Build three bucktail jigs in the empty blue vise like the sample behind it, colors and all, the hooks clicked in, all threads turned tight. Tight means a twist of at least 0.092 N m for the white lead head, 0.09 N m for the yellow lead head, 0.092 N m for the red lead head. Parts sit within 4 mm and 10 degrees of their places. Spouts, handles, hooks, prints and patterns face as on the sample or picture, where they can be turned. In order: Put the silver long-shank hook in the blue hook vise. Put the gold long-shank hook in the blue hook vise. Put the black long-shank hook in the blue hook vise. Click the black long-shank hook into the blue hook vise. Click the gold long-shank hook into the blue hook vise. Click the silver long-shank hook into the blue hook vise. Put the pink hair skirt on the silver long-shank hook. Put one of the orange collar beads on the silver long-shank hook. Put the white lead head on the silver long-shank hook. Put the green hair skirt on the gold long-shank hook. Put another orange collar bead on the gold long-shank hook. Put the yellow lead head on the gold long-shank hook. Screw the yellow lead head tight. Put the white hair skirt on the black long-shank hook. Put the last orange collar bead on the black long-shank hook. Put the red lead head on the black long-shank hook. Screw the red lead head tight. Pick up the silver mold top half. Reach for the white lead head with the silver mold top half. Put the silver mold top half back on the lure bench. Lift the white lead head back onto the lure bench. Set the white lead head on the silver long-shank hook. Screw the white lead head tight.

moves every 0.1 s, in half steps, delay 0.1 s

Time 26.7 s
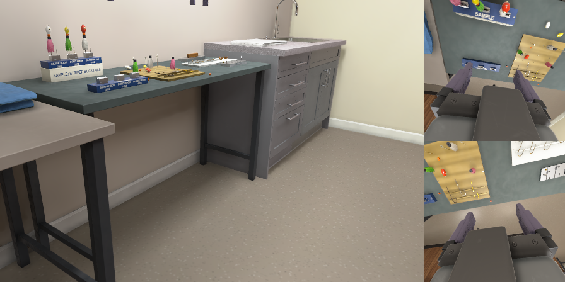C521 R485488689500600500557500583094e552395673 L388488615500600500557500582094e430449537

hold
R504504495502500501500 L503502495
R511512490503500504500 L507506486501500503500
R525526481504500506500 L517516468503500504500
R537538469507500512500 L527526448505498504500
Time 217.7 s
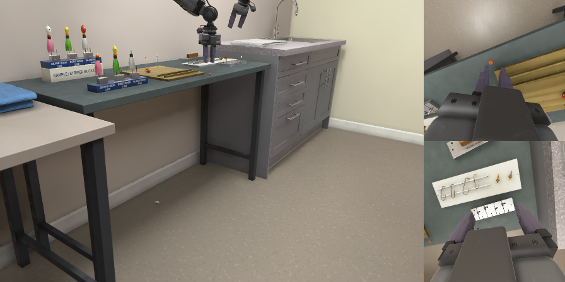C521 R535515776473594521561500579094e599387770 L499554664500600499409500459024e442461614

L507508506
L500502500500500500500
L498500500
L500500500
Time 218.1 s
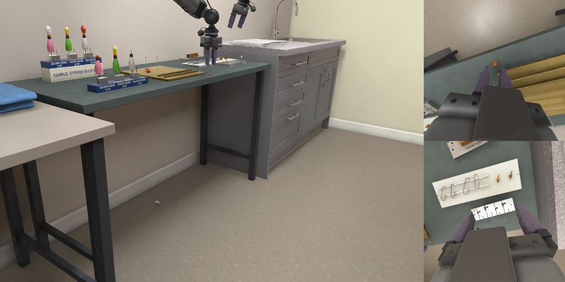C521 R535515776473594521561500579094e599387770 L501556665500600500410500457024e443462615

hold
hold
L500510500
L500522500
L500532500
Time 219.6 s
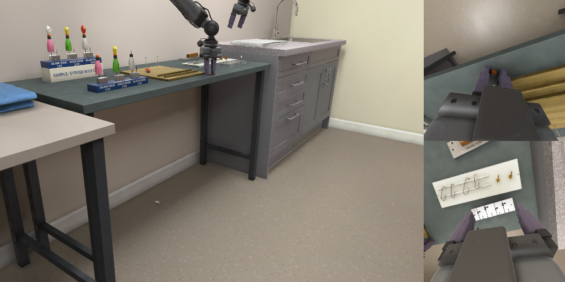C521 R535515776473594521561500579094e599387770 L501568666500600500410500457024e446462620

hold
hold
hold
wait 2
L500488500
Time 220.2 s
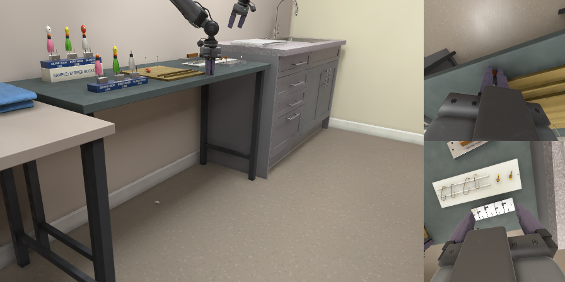C521 R535515776473594521561500579094e599387770 L501568666500600500410500457011e446462620

L498472498
L483456484
L466444470
L447444453
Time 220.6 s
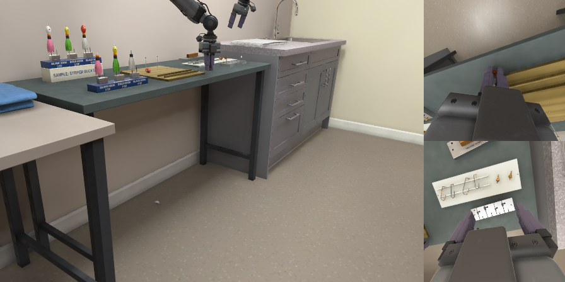C521 R536515776473594521561500579094e599387770 L498561663500600500410500457011e443461617

L437448443
L430454435500498500500
L427458434500496500500
L427460432498496500500
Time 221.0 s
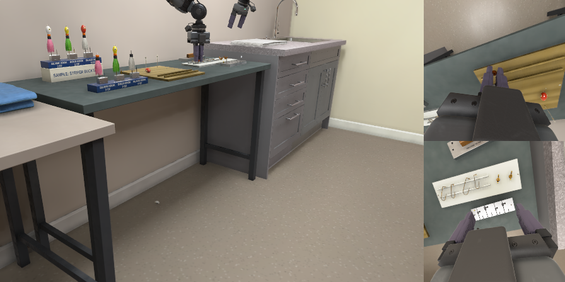C521 R535515776473594521561500579094e599387770 L484550651500600500410501456011e429456603

L427462432498494500500
L427464434500494502500
L427464432500494502500
L429466433500494500500
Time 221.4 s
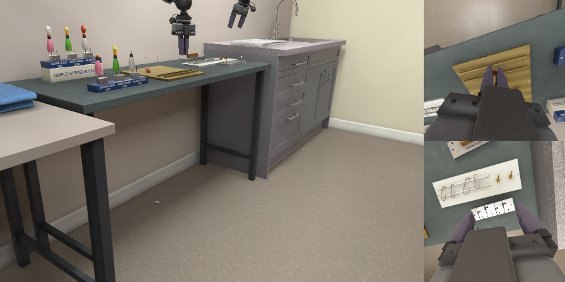C521 R535515776473594521561500579094e599387770 L468541636500600500412500452011e417444586

L427468432500494500500
L425468432500494500500
L427470434500494500500
L427472432500494500500
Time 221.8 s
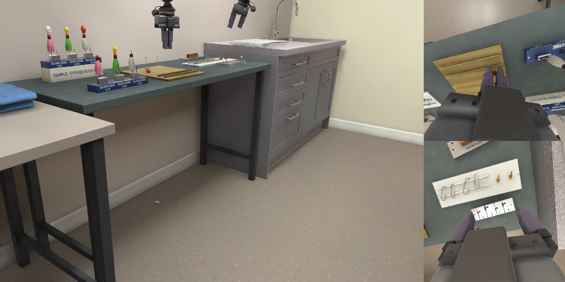C521 R535515776473594521561500579094e599387770 L452534621500600500415500448011e410427568

L425472432500494500500
L425474432500496500500
L425476432500496500500
L427482434500494500500
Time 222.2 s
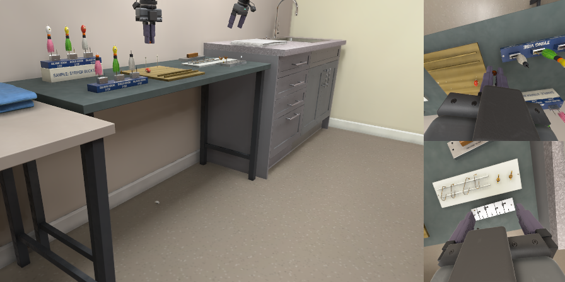C521 R535515776473594521561500579094e599387770 L436528606500600500416500445011e411410553

L432490438500494500500
L451504454500496500500
L469516473
L486522489
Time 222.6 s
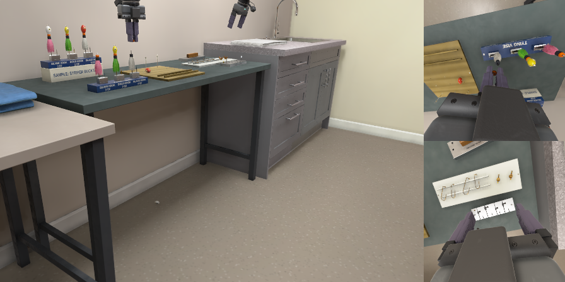C521 R535516776473594521561500579094e599387770 L423527594500600500419500442011e415399545

L497520495
L500512500
hold
hold
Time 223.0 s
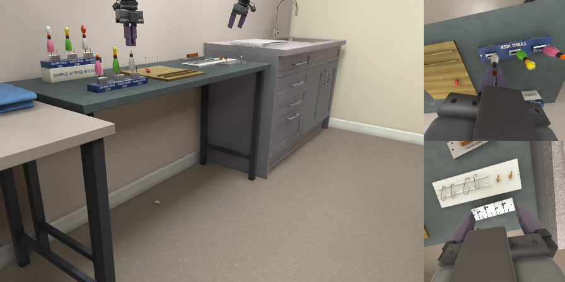C521 R535515776473594521561500579094e599387770 L422530594500600500419500442011e414401546

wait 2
L500506500
L500514500498498498500
L500518500
L500518500500500498500
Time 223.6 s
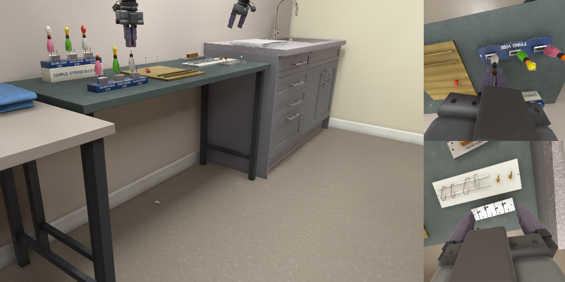C521 R535515776473594521561500579094e599387770 L422531594501600500419500441011e414402546

L500516500
L500510500
L500506500
hold
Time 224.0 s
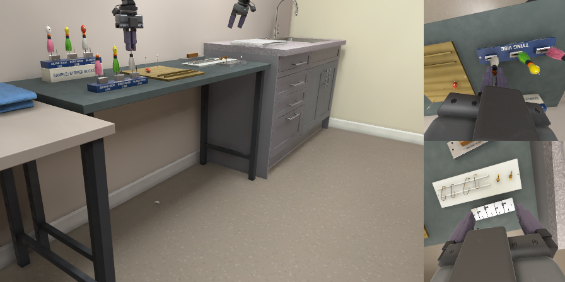C521 R535515776473594521561500579094e599387770 L421535594502600500419501441011e413404548

hold
hold
L500504500
L500508500
L500512500
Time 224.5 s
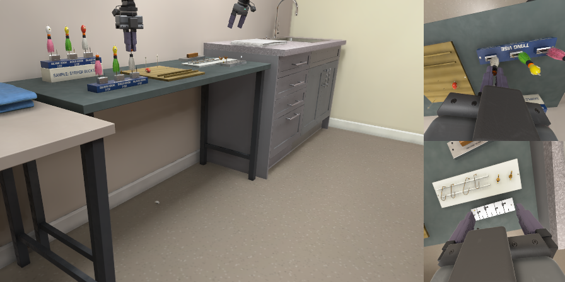C521 R535515776473594521561500579094e599387770 L421535594501600500419501441011e413405548

L500510500
L500506500
hold
hold
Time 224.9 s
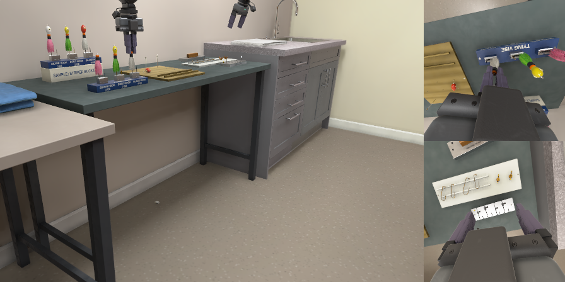C521 R535515776473594521561500579094e599387770 L421537594502600500419501441011e413406549

hold
L500500500500500500519
hold
hold
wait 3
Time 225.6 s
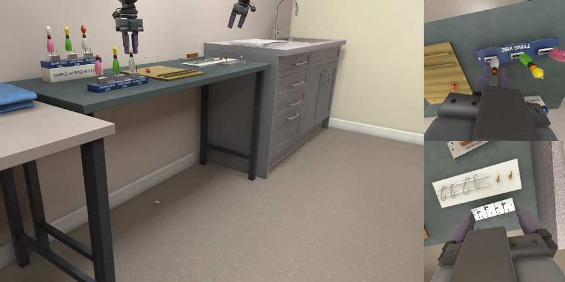C521 R535515776473594521561500579094e599387770 L421538594502600500419501441030e413406549

hold
hold
L500486500
L501472504502500500505
L506464528508498508500
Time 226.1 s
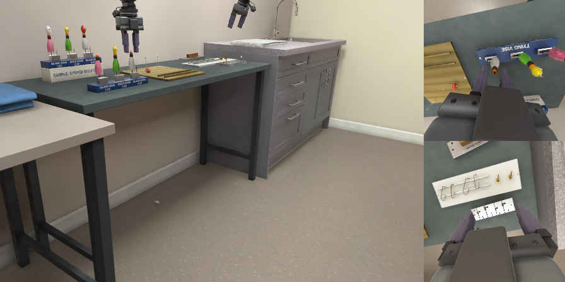C521 R535515776473594521561500579094e599387770 L422535594501600500419501442030e413405548

L514464556515498514500
L522482583520498519500
L524502602526496522500e493538521
L527520607528496523500
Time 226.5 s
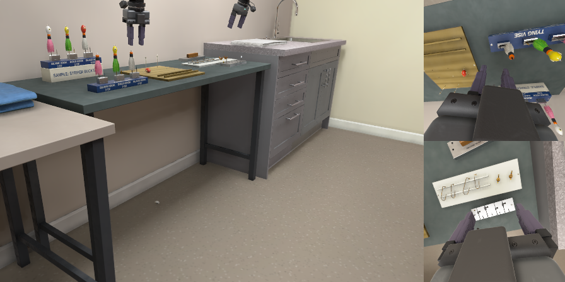C521 R535516776473594521561500579094e599387770 L425530608490599512420499440035e414404547

L522528605528496523500
L522536601528496523500
L517542598528496523500
L512554593528496523500
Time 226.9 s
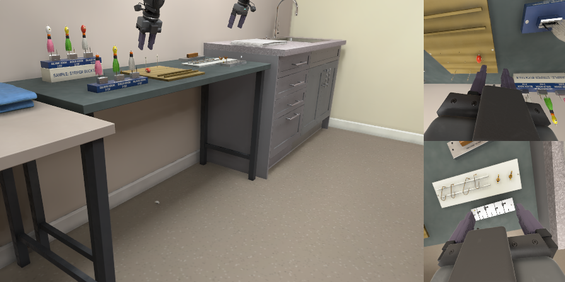C521 R535515776473594521561500579094e599387770 L430537631473591532422499437035e414420556

L508560586528498521500
L501558568525498518500
L496550546519498517500
L494538525514500511500
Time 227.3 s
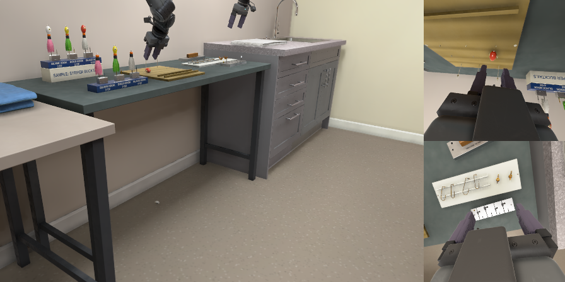C521 R535515776473594521561500579094e599387770 L431549647460579547424500435035e421440569

L495526513509500506500
L495512505
hold
hold
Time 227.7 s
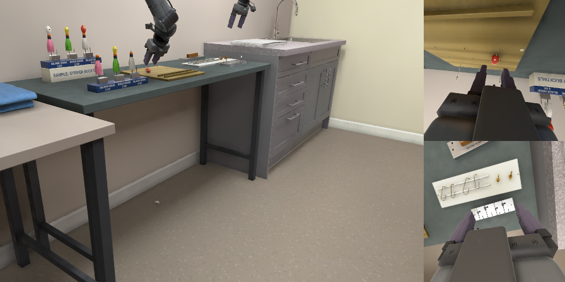C521 R535515776473594521561500579094e599387770 L430553650457575551424500435035e426447574

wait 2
L497508505
L492516510
L485522519
L483528521500498502500e504514530
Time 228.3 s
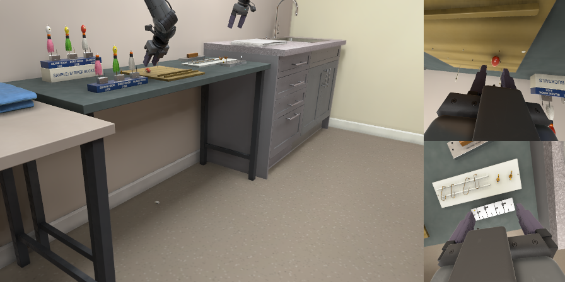C521 R535515776473594521561500579094e599387770 L428556651457575551424500435035e426447575

L486528517
L491526512
L493522505
L495516503
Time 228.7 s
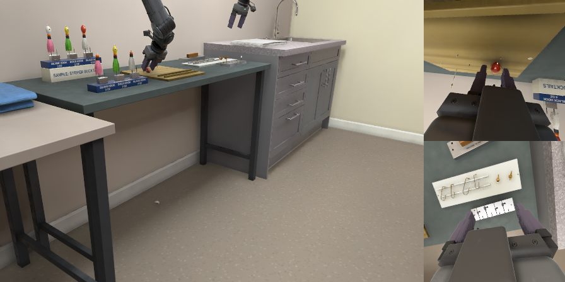C521 R535515776473594521561500579094e599387770 L426562655456574550424499435035e427451581

hold
hold
L500502500
L500500500500500500465
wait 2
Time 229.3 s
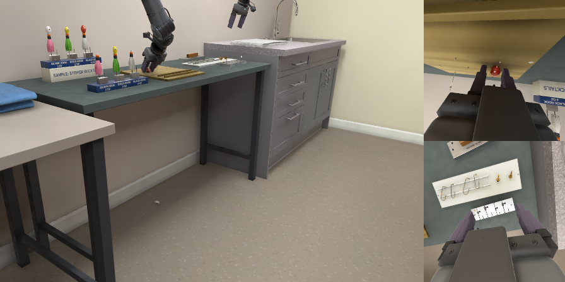C521 R535515776473594521561500579094e599387770 L425563655456574550424500435035e428452582

hold
hold
hold
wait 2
L500488500
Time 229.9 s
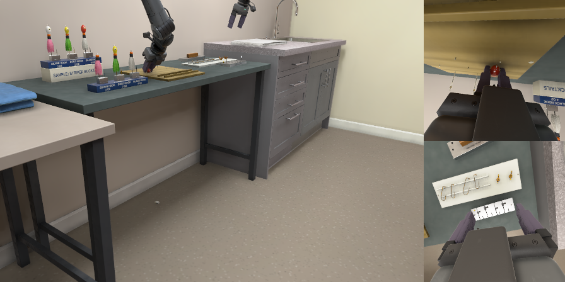C521 R535515776473594521561500579094e599387770 L425563655456574550424499435020e428452582

L500476500500500498500
L499466496502498490500
L500462492502496480500
L498464483504496472500
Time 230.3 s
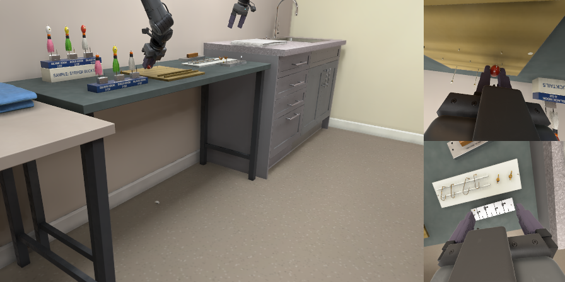C521 R536515776473594521561500579094e599387770 L426558655459576550425504434020e425448579

L499470475504496466500
L501472469502494464500
L499474467502494466500
L499476467500492465500
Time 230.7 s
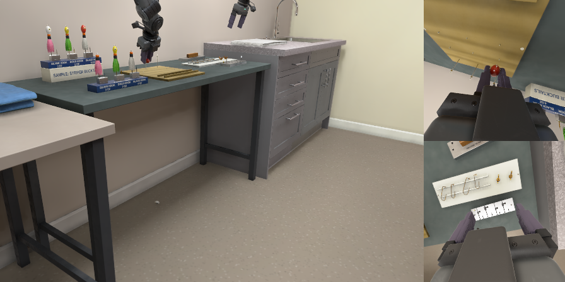C521 R535515776473594521561500579094e599387770 L425551649477583551432523431020e418437569

L500476465498492463500
L498476465498492465500
L498478463495492466500
L500478465495492466500
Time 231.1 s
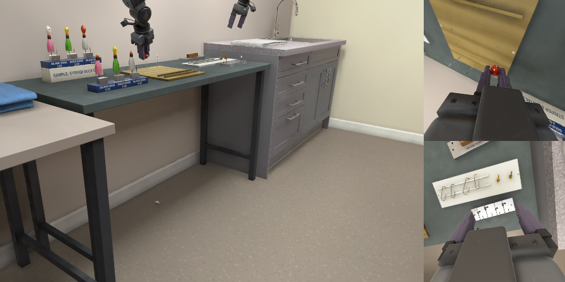C521 R535515776473594521561500579094e599387770 L425546641497587549445539427020e414426562

L498478463494492464500
L498478463491492465500
L497480460491492465500
L499480461491492467500
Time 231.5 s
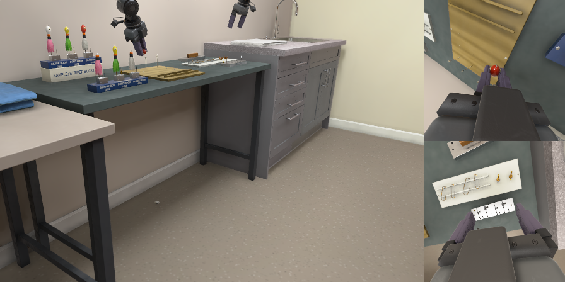C521 R535515776473594521561500579094e599387770 L425541633517588544461548421020e411419558

L499480461489494467500
L496480462487494466500
L496480462487492468500
L499480461485492468500
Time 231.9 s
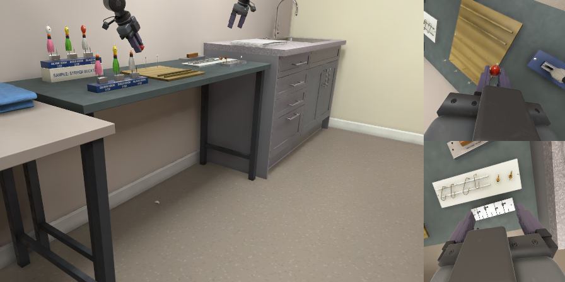C521 R535515776473594521561500579094e599387770 L424536624537585539478548415020e410414557

L499480459485494468500
L497480460482494469500
L497480458482494469500
L497482458482496469500e484502527
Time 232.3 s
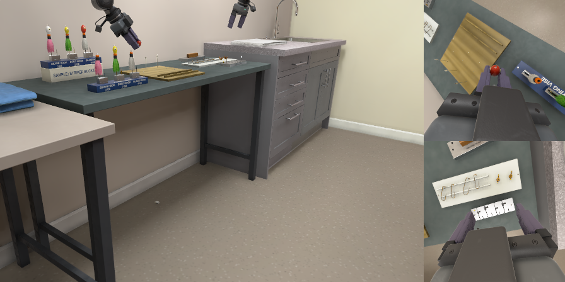C521 R535515776473594521561500579094e599387770 L424532615554578531494540409020e408413558

L495482458480496469500
L495482458478496470500
L497484456477498472500
L497486456477498472500
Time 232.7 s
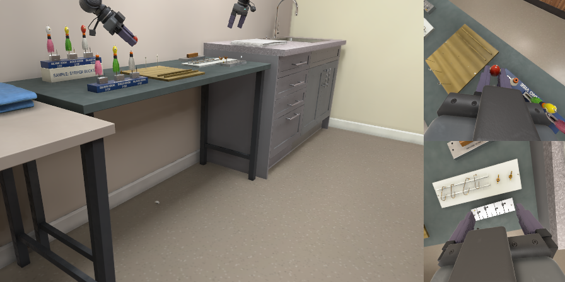C521 R535515776473594521561500579094e599387770 L423528605570568522505526404020e405414564

L495488458477498472500
L497494460477500474500
L498500465479500477500
L499508477484500482500e495536577
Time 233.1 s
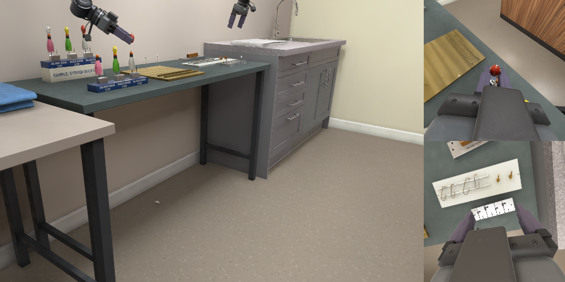C521 R535515776473594521561500579094e599387770 L422526596583555512510507401020e402420576

L497514487490500490500e498528563
L497518493495502497500
L498518498498502500500
hold
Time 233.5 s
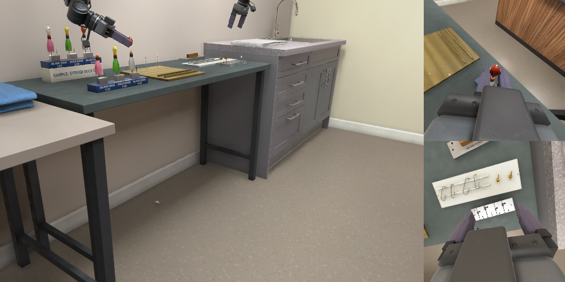C521 R535515776473594521561500579094e599387770 L422529594586550509510500400020e402426590

L500504500
hold
hold
hold
hold
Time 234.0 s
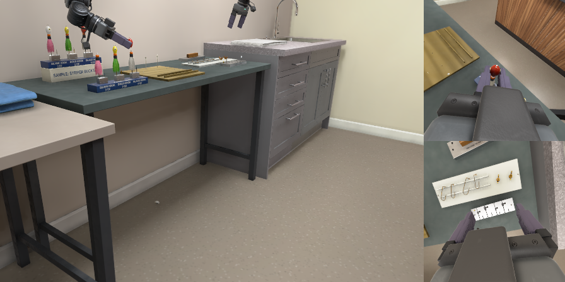C521 R535515776473594521561500579094e599387770 L422530594586550508510500400020e403428592

hold
L502508498498500500500
L505516497498500502500
L504518499498500502500
L500514500
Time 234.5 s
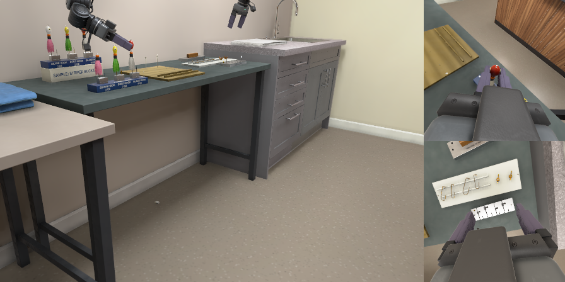C521 R535515776473594521561500579094e599387770 L422532593586551508510499400020e403429592

L500508502
L500504500
hold
hold
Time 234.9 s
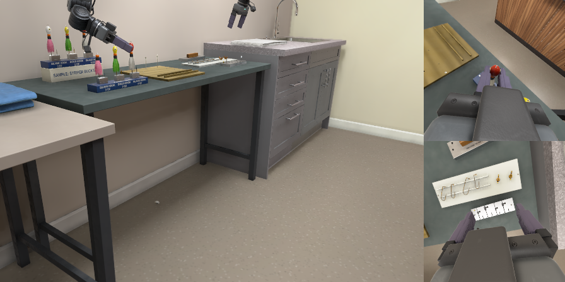C521 R535515776473594521561500579094e599387770 L422534594586551508510499400020e404431594

L500502500500500502514
hold
hold
hold
hold
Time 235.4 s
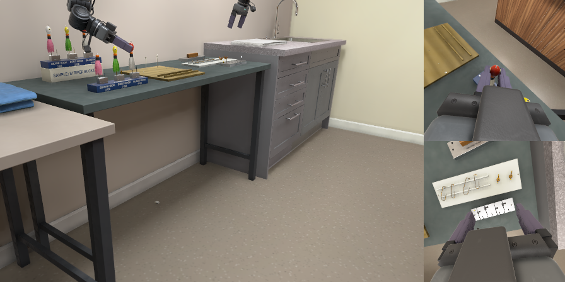C521 R535515776473594521561500579094e599387770 L422534594586551508510499400020e404431594

hold
hold
hold
hold
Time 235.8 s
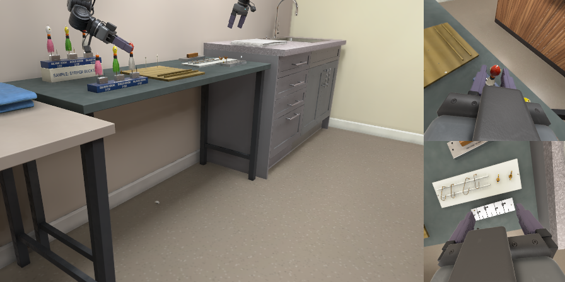C521 R535515776473594521561500579094e599387770 L422534594586551508510499400034e404431594

L502500498499500504500
L502500498498500508500
L501500496498500518500
L498500500498500528500
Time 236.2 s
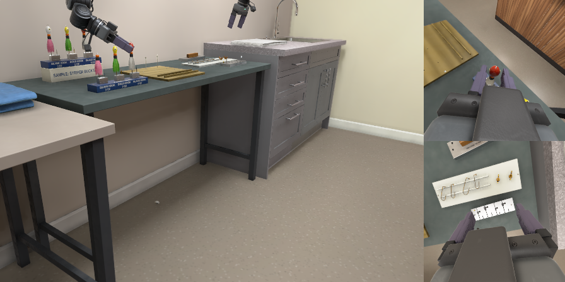C521 R535515776473594521561500579094e599387770 L423534593583555507510498400034e404429589

L492498498496500534500
L493498503498500538500
L497498503498500538500
L500498500498500538500
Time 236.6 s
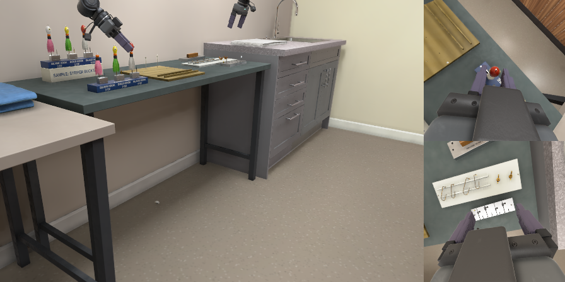C521 R535515776473594521561500579094e599387770 L422534593565575506510499400034e405417568

L500500500498500536500
L500500500498500536500
L500500500496500538500
L500500500496500538500
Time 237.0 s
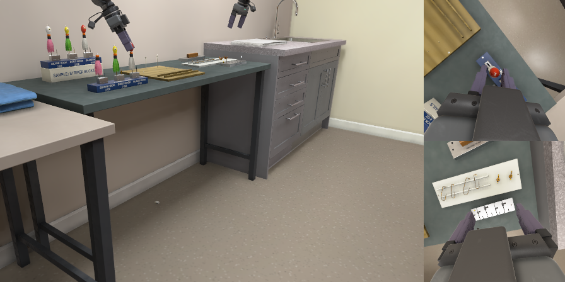C521 R535515776473594521561500579094e599387770 L422533593542591504510499401034e409408555

L500500502498500536500
L500500500498500536500
L500500500496500534500
L500500498497500530500
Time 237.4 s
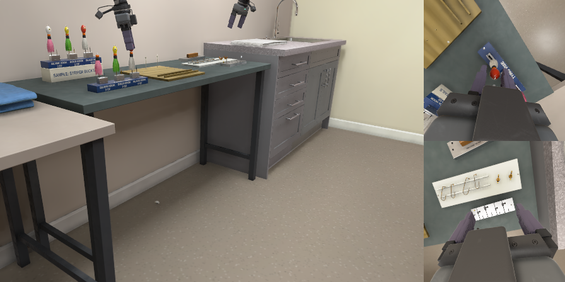C521 R535515776473594521561500579094e599387770 L421533594515599501510500401034e412404549

L500500500499500524500
L500500498499500514500
L500500500499500506500
L500500500500500502500
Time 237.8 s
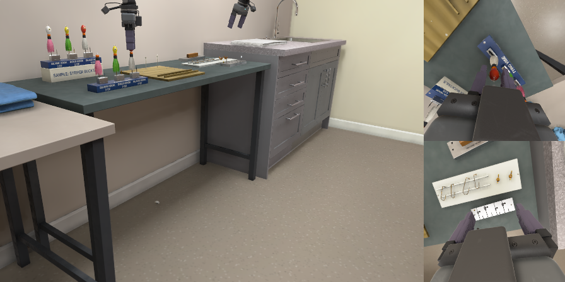C521 R535515776473594521561500579094e599387770 L421533593500600500511500401034e414403547

hold
hold
hold
L500500500500458500500
L500500500500416500500
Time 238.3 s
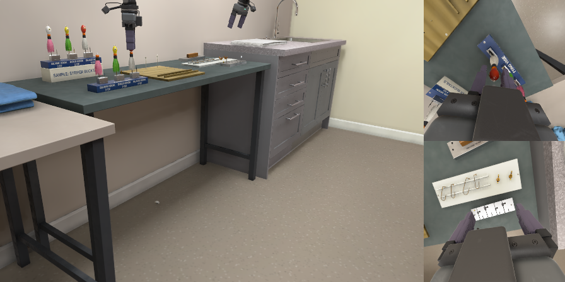C521 R535515776473594521561500579094e599387770 L422533593499600500511500401034e414403547

L500500500500402500500
L500500500500400500500
L500500500500398500500e497500503
L500500500500400500500
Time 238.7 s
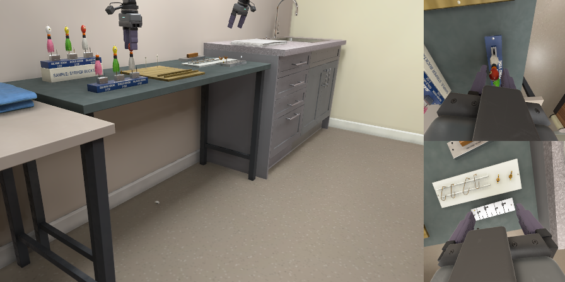C521 R535515776473594521561500579094e599387770 L422533593500600499572500430034e414404546

L498500502500400500500
L500500498500400500500
L500500500500400500500
L502500500500400500500
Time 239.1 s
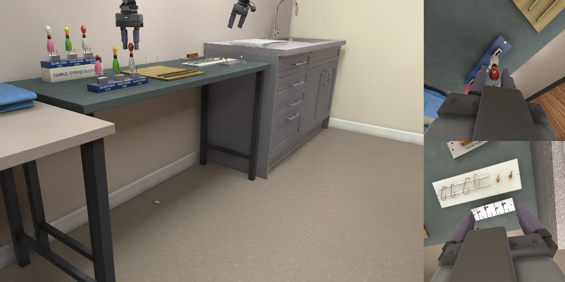C521 R535515776473594521561500579094e599387770 L421533593500600499600500499034e414404546

L502500500500400500500
L500500500500400500500
L498500500500398500500
L500500500500398500500
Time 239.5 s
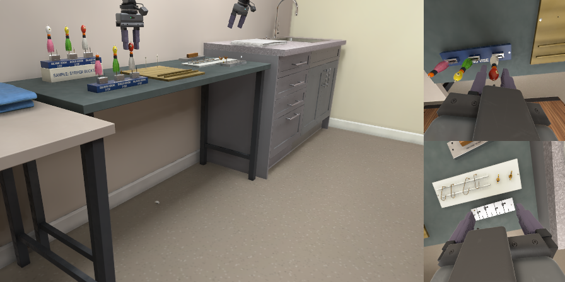C521 R535515776473594521561500579094e599387770 L422533594500600500573500568034e415404546

L500500502500400500500
L500500500500400500500e498498502
L500500500500400500500
L500500502502406500500
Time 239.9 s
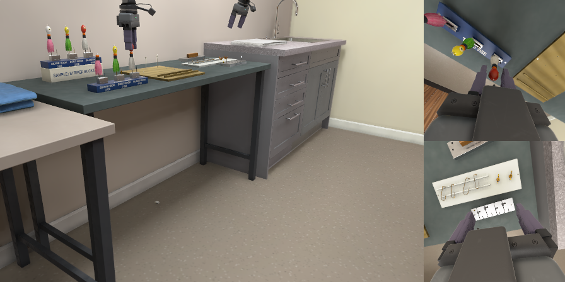C521 R535515776473594521561500579094e599387770 L422533593501600500505500600034e415404546

L502500500500442500500
L500500500500480500500
L500500502
L500500498500500500466
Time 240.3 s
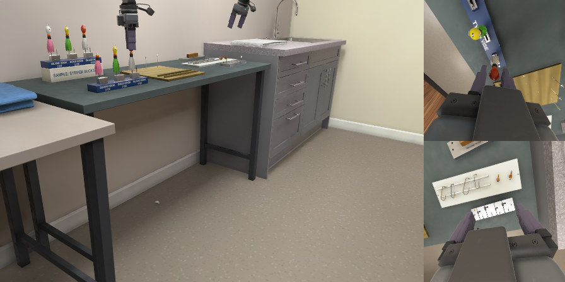C521 R535515776473594521561500579094e599387770 L422533594500600500461500592034e416404545

hold
L500500500
hold
hold
